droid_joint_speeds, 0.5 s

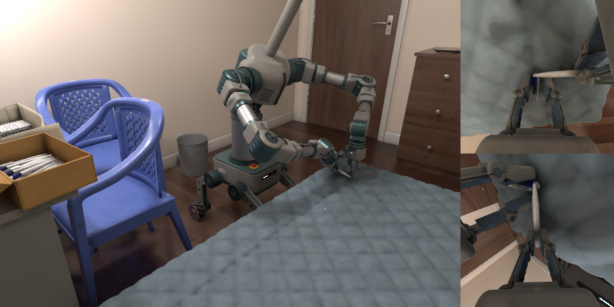R joints 90 24 -96 101 77 -34 79, 461 109 26, -7 72 -69, -18 -70 -70, 9. L joints 108 34 -106 102 -106 69 147, 538 125 16, 0 -1 -100, -96 27 0, 24. Torso joints 32. Base. Camera 1068 -1167 691, -65 64 -40, 71 71 -2

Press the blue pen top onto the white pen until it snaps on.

[0.00, 0.00, 0.00, 0.00, -0.01, 0.00, 0.00, 1.00, 0.00, -0.01, -0.03, -0.03, 0.00, -0.04, -0.01, 0.75, -0.001, 0.000, 0.000, 0.000]
